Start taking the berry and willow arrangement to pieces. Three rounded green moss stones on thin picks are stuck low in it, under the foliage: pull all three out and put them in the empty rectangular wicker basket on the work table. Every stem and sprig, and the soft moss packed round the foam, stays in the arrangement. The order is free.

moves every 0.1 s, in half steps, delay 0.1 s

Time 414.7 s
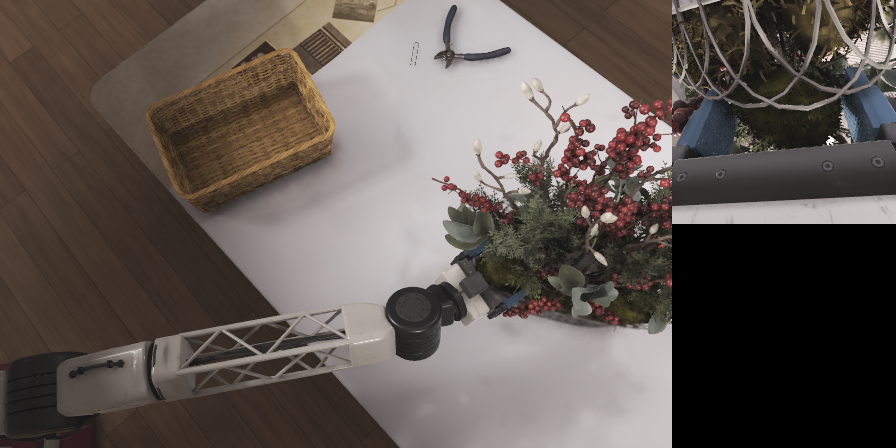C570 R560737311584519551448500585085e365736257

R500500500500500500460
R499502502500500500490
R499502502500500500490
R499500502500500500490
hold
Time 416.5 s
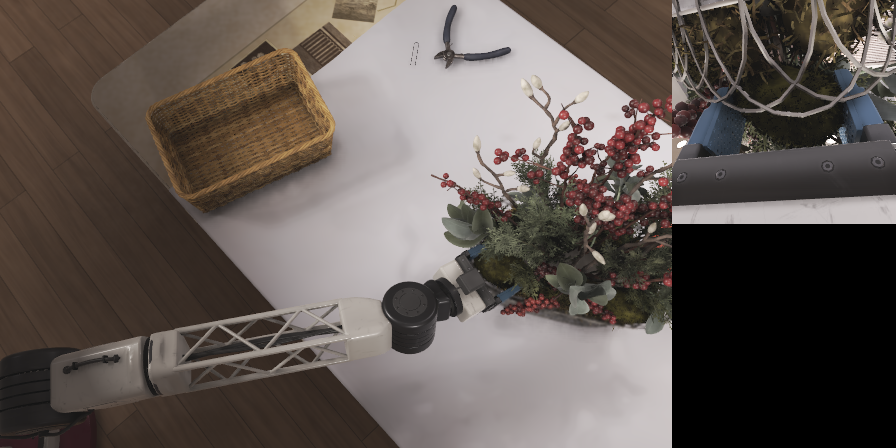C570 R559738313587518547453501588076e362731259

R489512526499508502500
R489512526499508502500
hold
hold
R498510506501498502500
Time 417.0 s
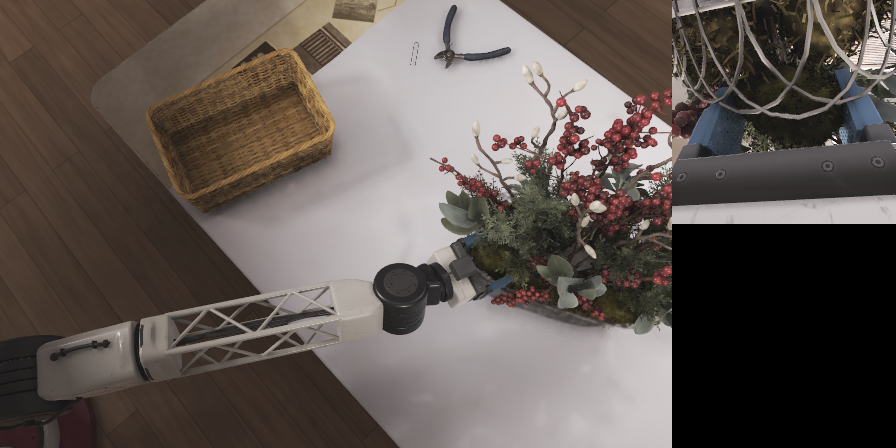C570 R558738316589519541458501591076e360725262

hold
hold
R499512504
hold
hold
Re500526500
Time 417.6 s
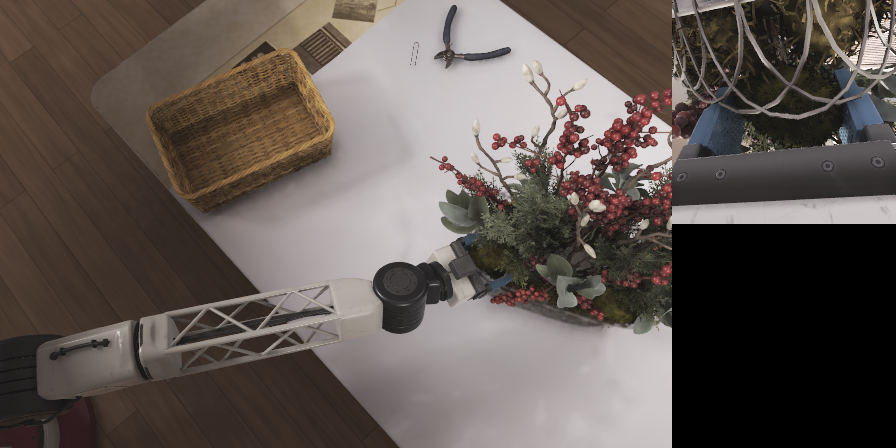C570 R558738317590519541459501591076e360725263

Re500540500
Re500548500
Re502554501
Re502558501
R498512506e502558501
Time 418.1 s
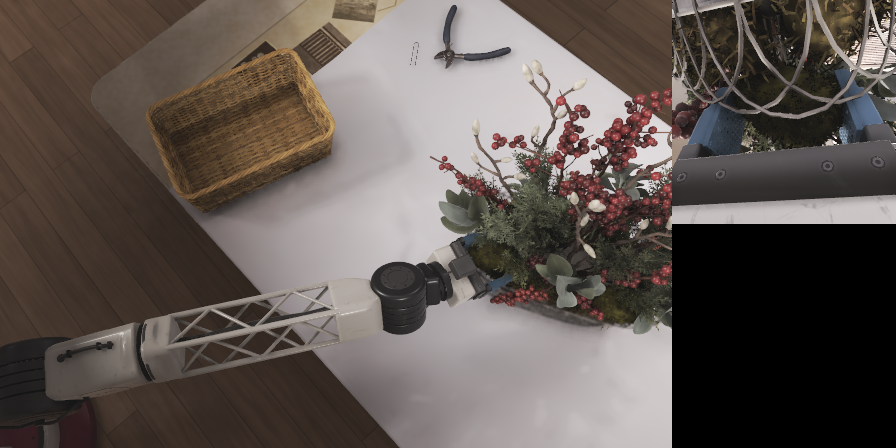C570 R558738317589519541458501591076e360735263

R495512513501502502500e497534510
R492512525501508502500e491494518
R490512532502510501500e488456524
R490512532501510502500e490440524
R491512533501510502500e492436525
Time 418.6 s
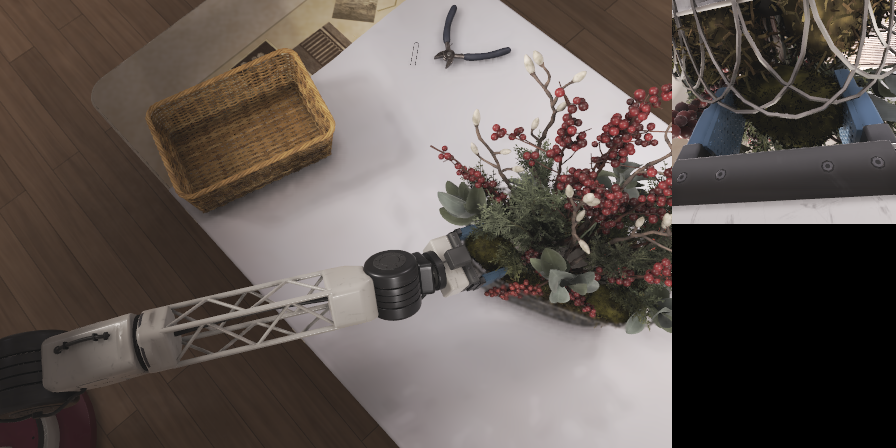C570 R556738321593518533466501594076e358728266

R491512533499510502500e495430526
R493514527499506502500e499448520
R497514518501502502500e501478513
R499512512501500502500e502496507
R498512516e500502508
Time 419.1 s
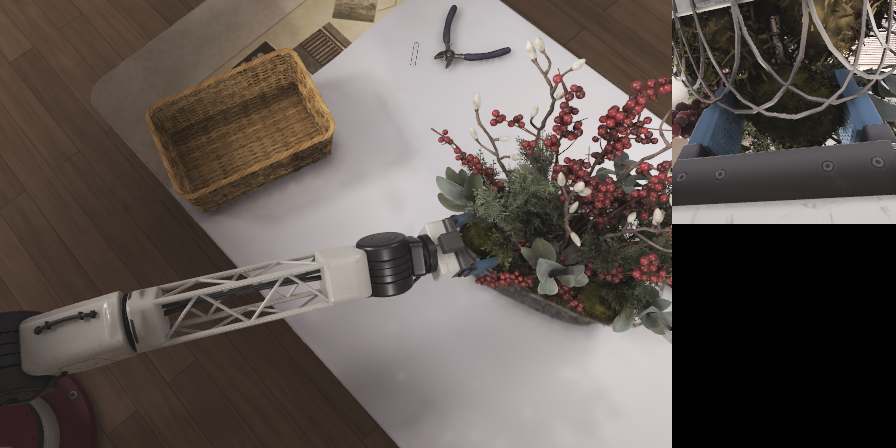C570 R554738325595518527473500596076e357714270

R501512519e504522509
R505512520499500504500e504546509
R501512519499502504500e501562511
R497514518501506504500e495586513
R490514522499510502500e487608519
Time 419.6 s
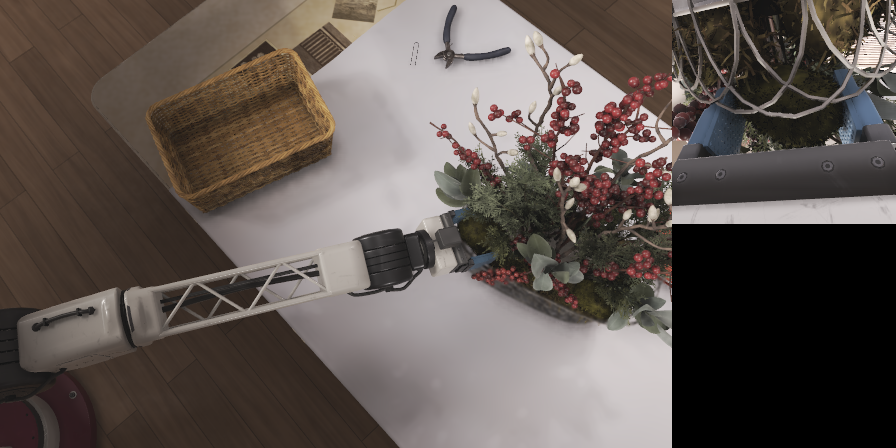C570 R553738327594519527472500596076e356717271

R482514528500514500500e481612526
R473512532500516500500e474598528
R468512535500516500500e474572528
R472512530500512500500e476534523
R481512524502506501490e484500514
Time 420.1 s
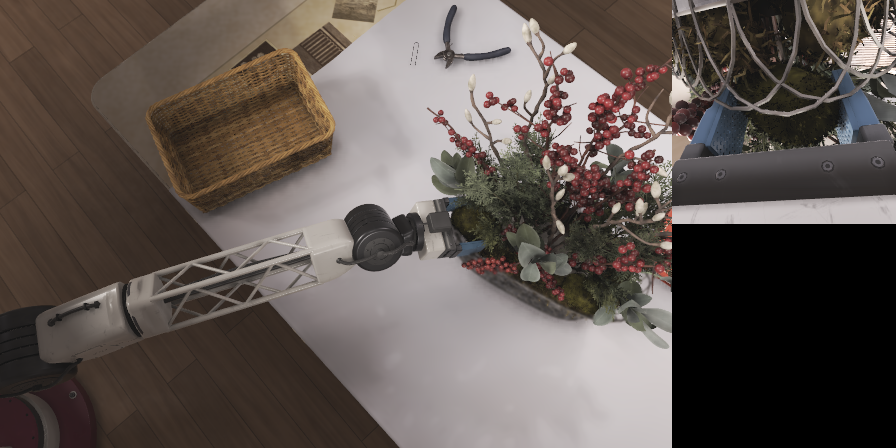C570 R549738333597519515484501599072e352737277

R490512514500502500490e492490508
R494512509500498500490e495492503
R497512503e498492499
hold
hold
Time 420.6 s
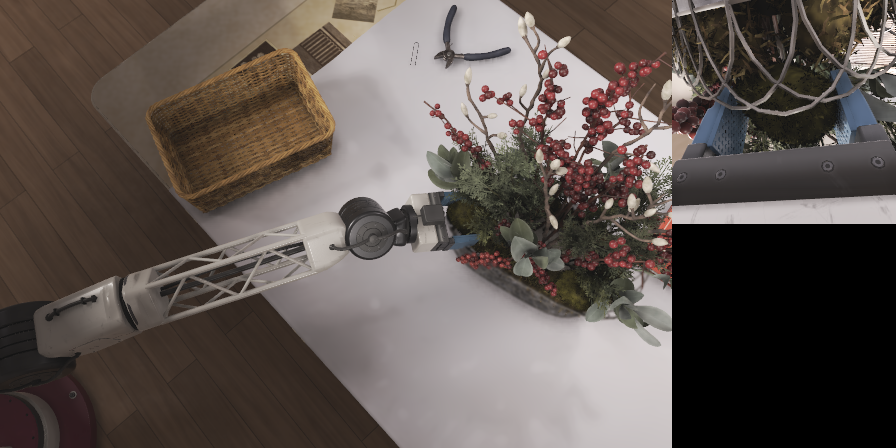C570 R548738335597518513486501599070e351737278

R499512504
hold
hold
hold
hold
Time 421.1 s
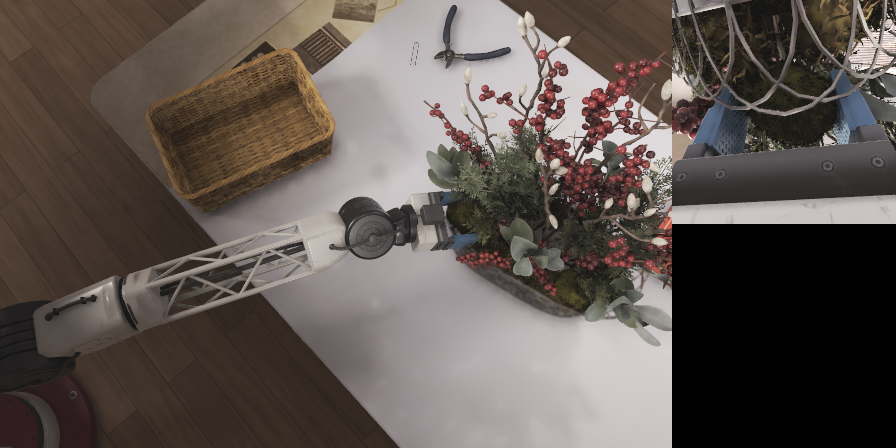C570 R548738335597518514486500599070e351736278

R499506502
R502502501499496502500e501462496
R508500494499490502500e505432489
R511500488502486501500e509420482
R508506486502488501490
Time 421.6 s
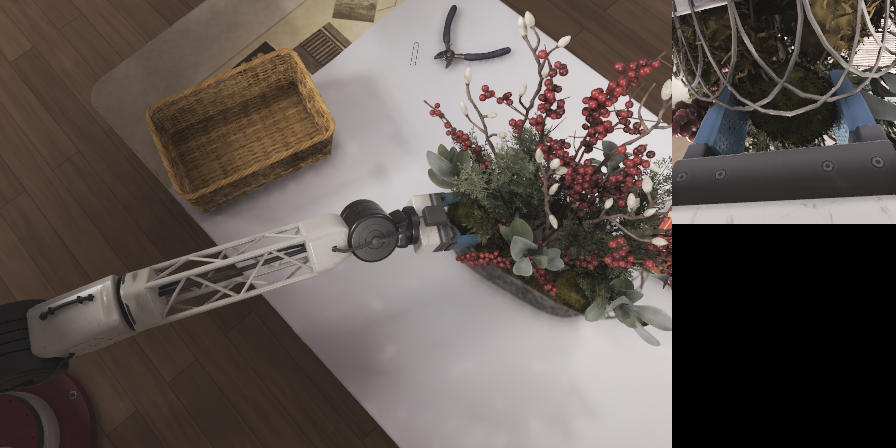C570 R549738334596519519481500598069e352727276

R503512495500492500500
R498514501500498500500
R490516506
R480516511501504502500
R472516520501506502500e477516510
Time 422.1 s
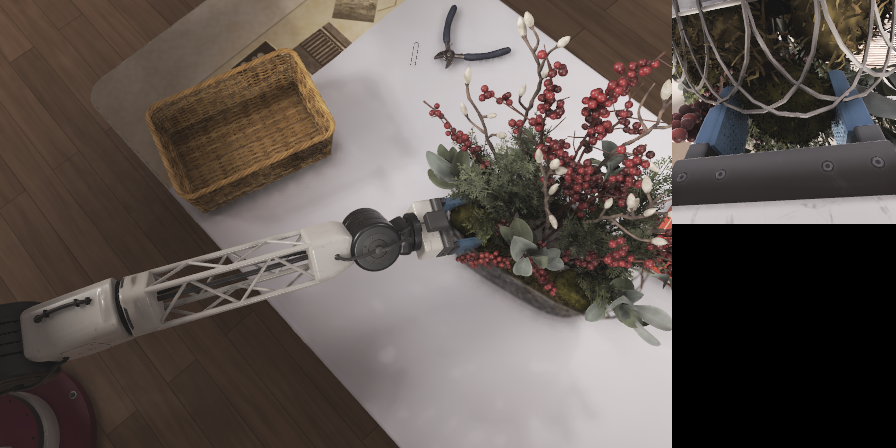C570 R548738334596519520479501598068e351725276

R467516524503506503500e472512513
R466514526504504501500e472504513
R466516526504504501500e472498511
R466516526503504503500e472494513
R466516526503504503500e474494514
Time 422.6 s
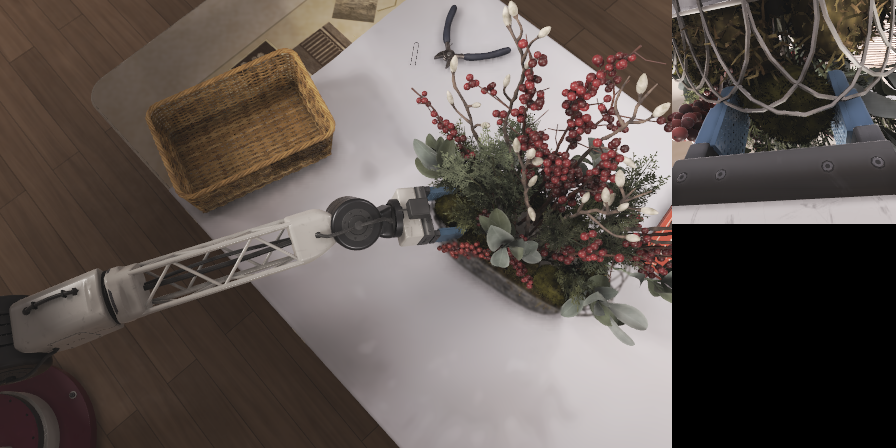C570 R540738339597519514486501599068e344727279

R464514528503504503500e472490513
R464514528504504501490e472484513
R466514526502504501500e474480512
R466514526504504501500e476480512
R464516526503504503500e474480512
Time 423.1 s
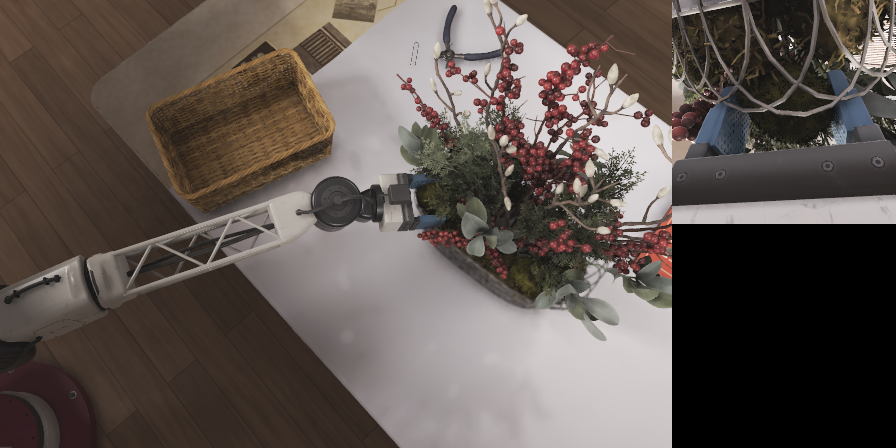C570 R531738346598518508492501600067e338722283

R464516528503504503500e474476512
R466516526e476474512
R466514526502502501500e476470512
R464514526504504501500e478468513
R464514528504504501500e478468515
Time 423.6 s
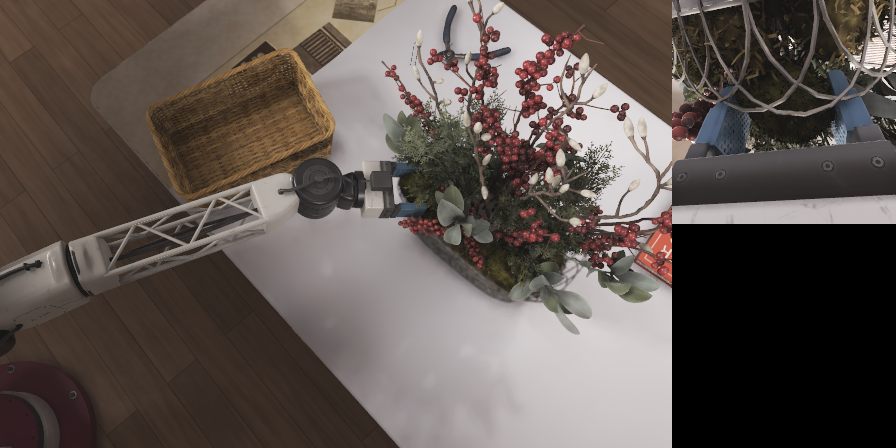C570 R524738351598518504496501600067e332714286

R466516526501502502500e480470511
R479514517e486484507
R489514510504500501500e493496502
Re498502501
hold
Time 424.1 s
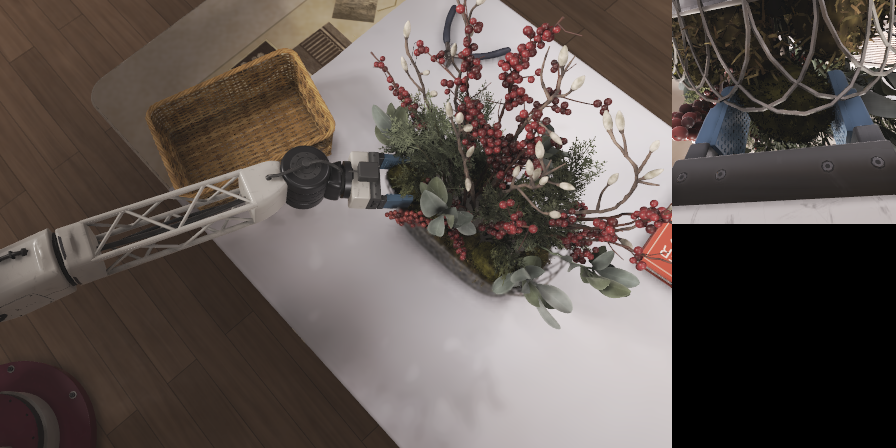C570 R520738354598518502498501600067e330709287

hold
R493506502
R489496501
R482488499
R474478497
R470470496
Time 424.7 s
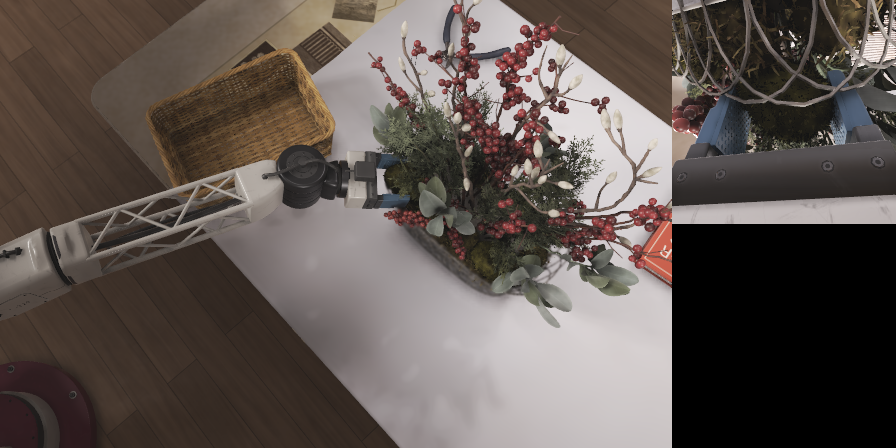C570 R516735353598519502498501600067e327706287

R470468496
R470472496
R470472496
R470472494
R470472494500498500490
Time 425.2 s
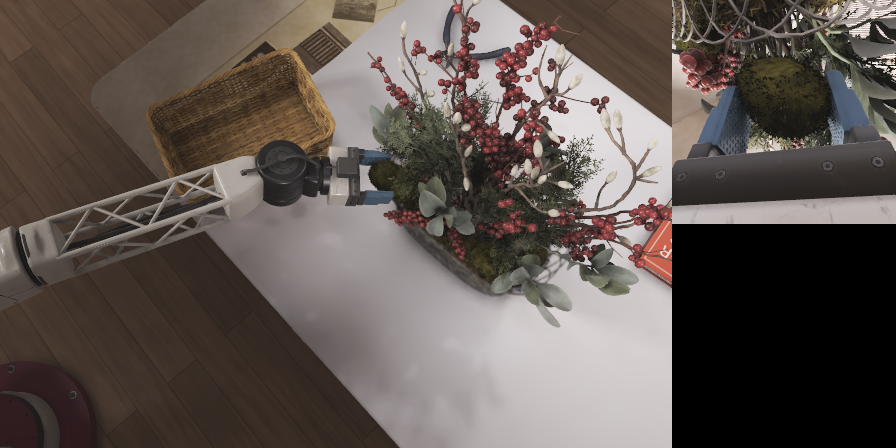C570 R508728352598519502498500600063e320698284

R470470494500498500490
R472476495500500500460
R482484497500500500490
R494498498500500500490
R501500498500500500490
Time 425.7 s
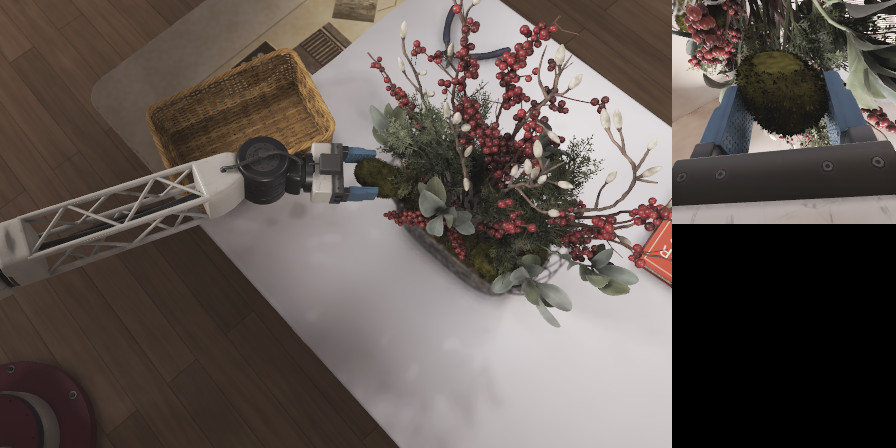C570 R504724351598519503497500600061e315693282

hold
hold
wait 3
R485482494
R468466488
R460458488
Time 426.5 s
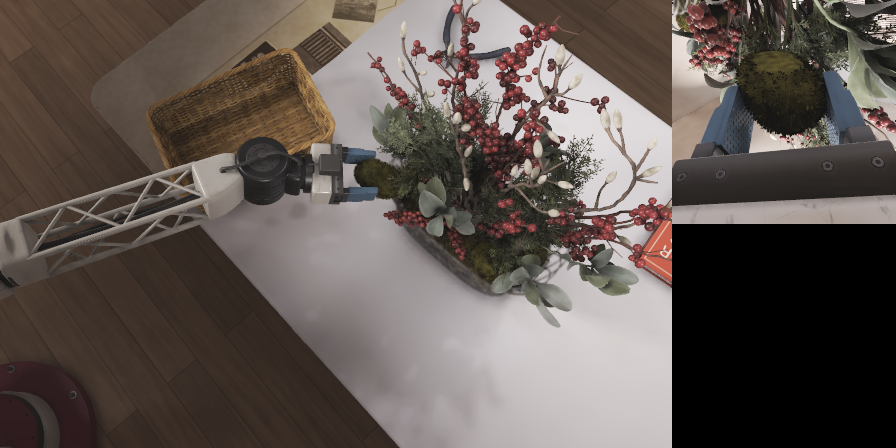C570 R502721350598519503497500600060e312689281

R459466491499500504500
R454472511497496510500
R448482532495492517500
R442496555493488525500
R436502572494486531500
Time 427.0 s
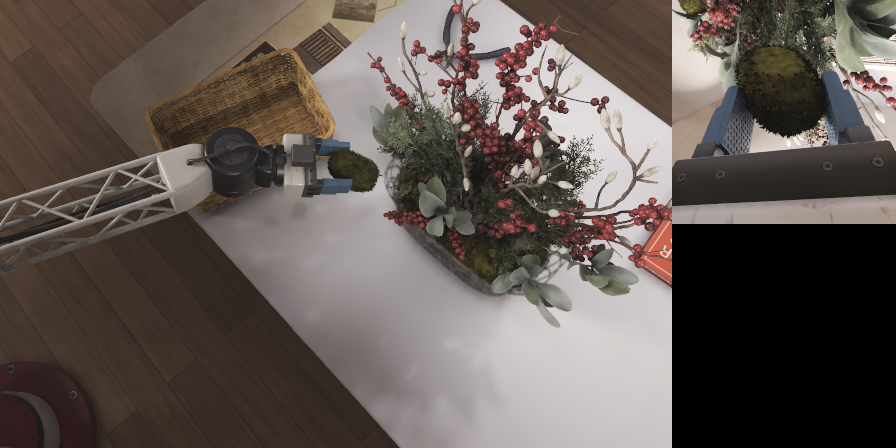C570 R490715353596527506493502600060e304672281

R433508582493486533500
R433506582491484533500
R433506582491484535500
R434506580491484535500
R433508584491484535500
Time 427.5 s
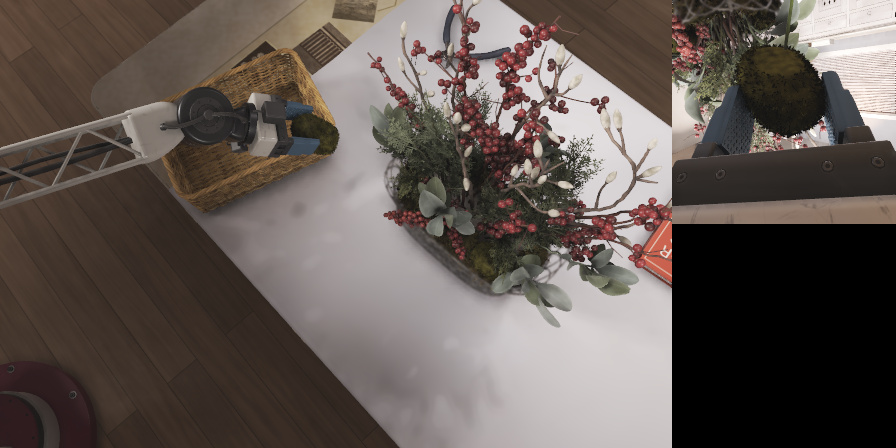C570 R472716374583554515479505598060e301651289

R433506582491484533500
R433506582493484533500
R434506580493484535500
R434508578491484533500
R436514572491484533500
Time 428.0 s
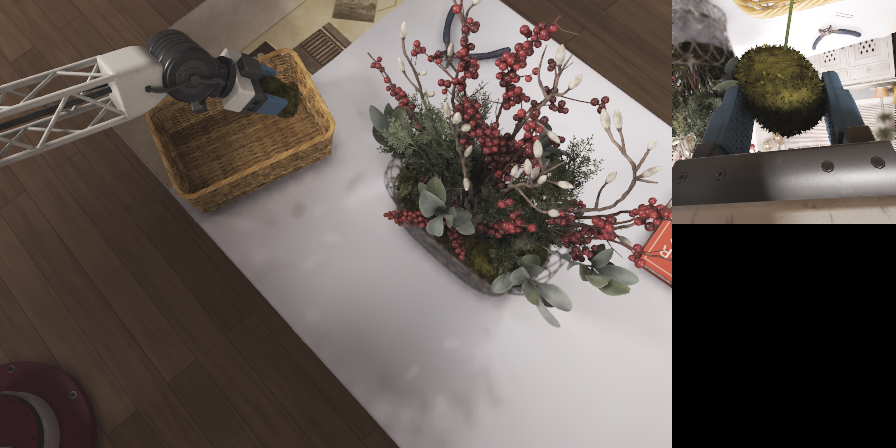C570 R453718398557579521462503592059e299650298

R445532554491488529500
R456550536491492527500
R468572512492496523500
R476588496491500520500
R480592489491500518500
